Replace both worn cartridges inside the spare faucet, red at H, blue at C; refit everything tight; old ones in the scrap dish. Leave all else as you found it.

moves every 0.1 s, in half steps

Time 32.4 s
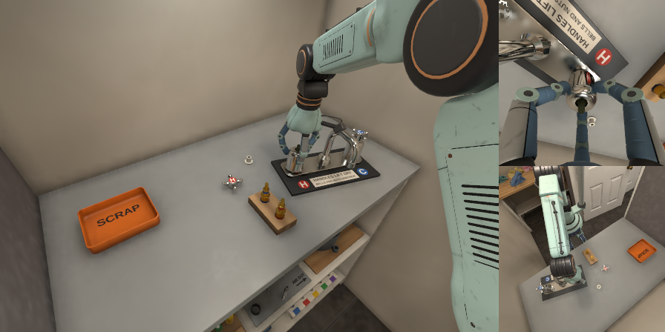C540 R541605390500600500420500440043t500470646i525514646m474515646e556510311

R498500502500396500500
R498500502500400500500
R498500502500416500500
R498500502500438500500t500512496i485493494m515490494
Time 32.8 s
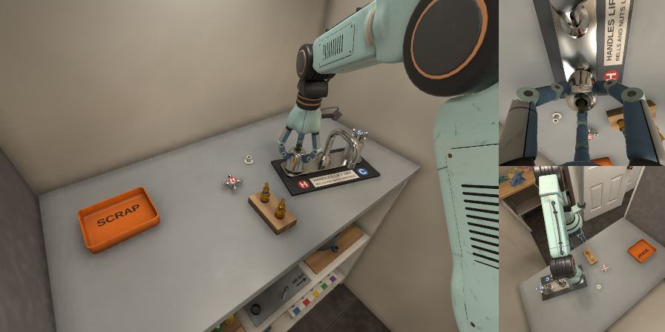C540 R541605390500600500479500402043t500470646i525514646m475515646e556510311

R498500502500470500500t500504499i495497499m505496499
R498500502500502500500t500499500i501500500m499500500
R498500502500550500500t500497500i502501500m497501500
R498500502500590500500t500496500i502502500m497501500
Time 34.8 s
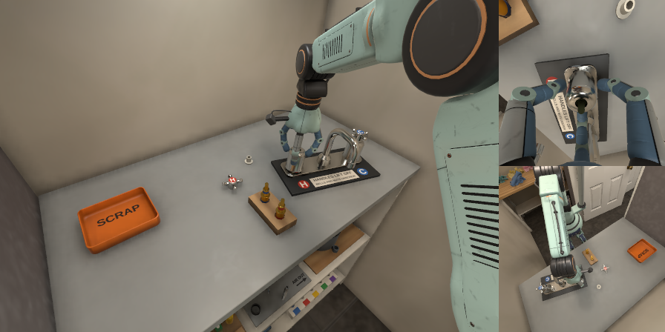C540 R541605390500600500540500592055t500464647i531517647m470518647e556510311

R500500500500610500500
R500500500500612500500
R500500500500612500500
R500500500500604500500t500505500i495498500m504497500
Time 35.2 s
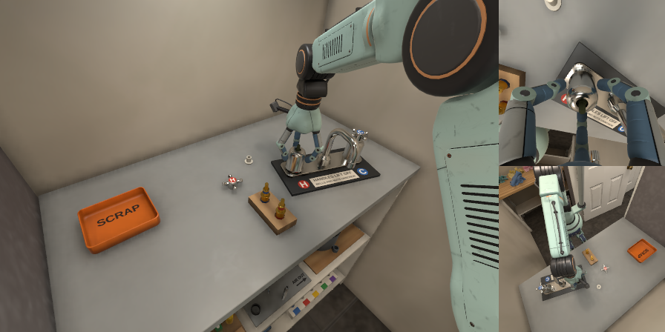C540 R541605390500600500595500532055t500464647i531517647m470518647e556510311

R500500500500580500500
R500500500500552500500t500505500i495497500m504497500
R500500500500526500500t500505500i495497500m501500500
Rt500505500i500500499
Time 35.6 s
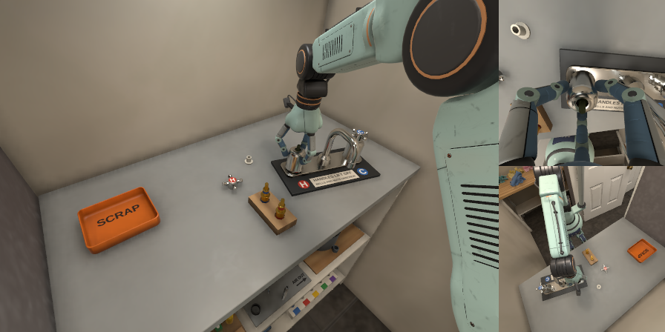C540 R541605391500600500599500489046t500470647i527515647m472517647e556510311

Rt500503499i495498498m505496498
Rt500509496i486493495m513491495
R500500500500496500500t500515494i479488491m521487491
R500500500500478500500t500516493i478488490m522486490
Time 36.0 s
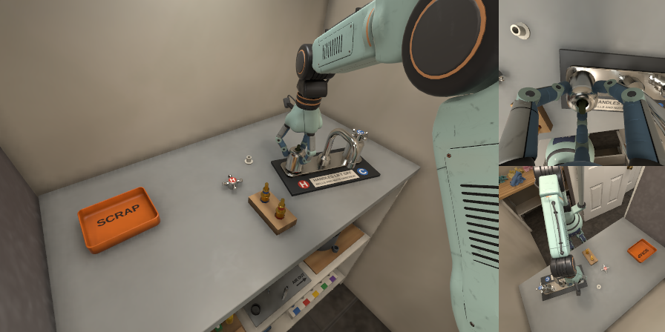C540 R541605391500600500600500492043t500472646i525515646m473516646e556510311

R500500500500454500500
R500498500500426500500
R500498500500406500500
R500498500500398500500m522488490
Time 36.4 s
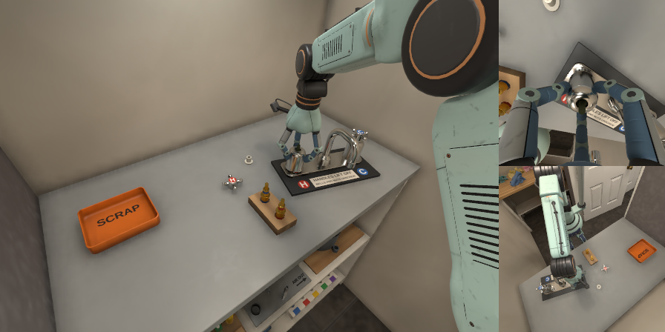C540 R541605391500600500587500549043t500472646i525515646m473515646e556510311

R500498500500396500500
R500498500500394500500
R500498500500394500500
R500498500500394500500
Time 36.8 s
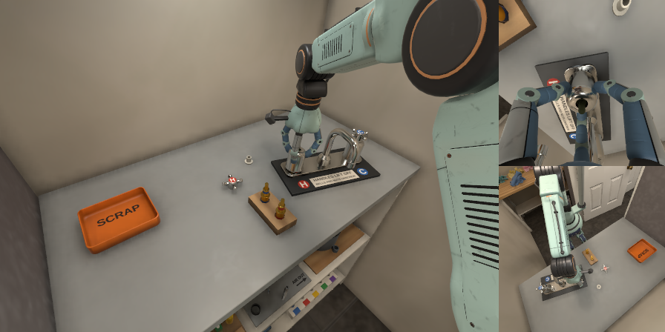C540 R541605390500600500526500596043t500471646i525514646m473515646e556510311

R500498502500396500500
R500498502500396500500
R500498502500394500500
R500498502500394500500
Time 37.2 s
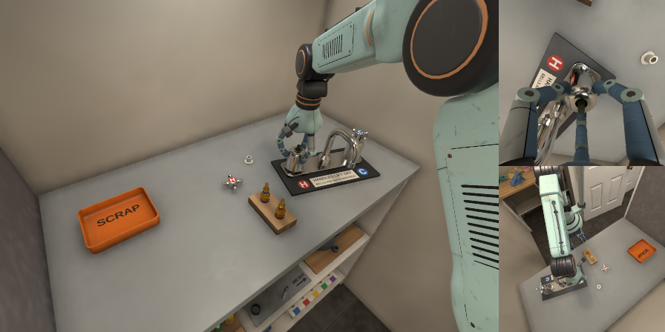C540 R541605390500600500450500587043t500471646i525514646m473515646e556510311

R500498502500396500500
R500498502500394500500
R500498502500394500500
R500498502500394500500
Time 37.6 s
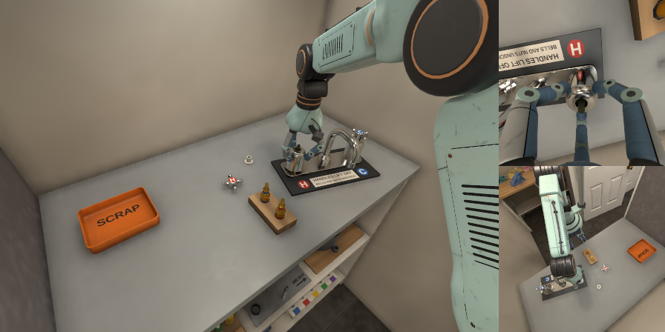C540 R541605390500600500403500525043t500471646i525514646m474515646e556510311

R500498502500396500500
R498498502500394502500
R498498502500394502500
R498498502502394500500i480490491m521490491
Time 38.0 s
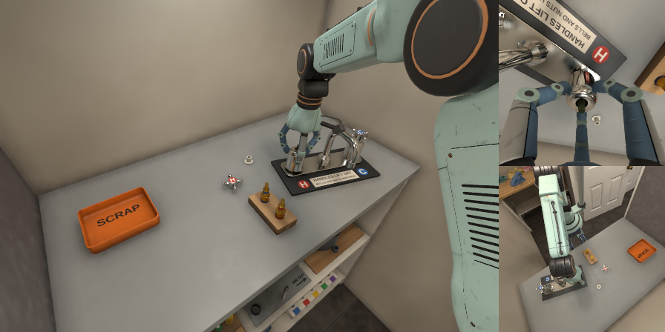C540 R541605390500600500414500449043t500471646i525514646m474515646e556510311

R498498502502394500500
R498498502500394500500
R498500502500396500500
R496498501500416500500
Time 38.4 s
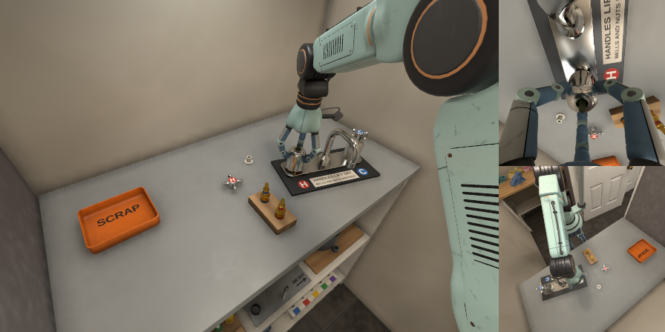C540 R541605390500600500473500404043t500471646i526514646m474516646e556510311

R496498499500440500500t500512496i484492494m516491494
Rt500504499i494497498m505497498
R498500500500504500500t500499500i501500500m499500500
R498500500500548500500t500497500i502502500m497502500
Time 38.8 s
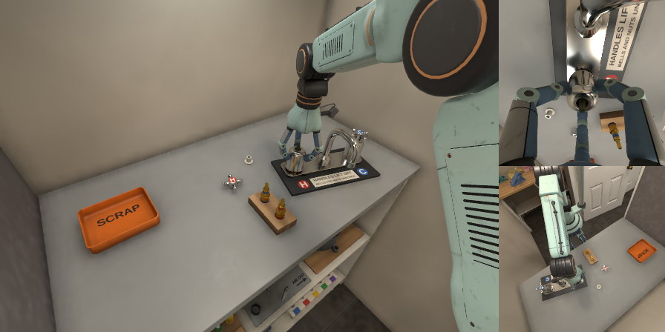C540 R541605390500600500485500401046t500469646i528514647m473517646e556510311

R498500500500590500500t500496500i503502500m496502500
R498500500500608500500
R500500500500610500500
R500500500500610500500t500499500i501502500m499500500
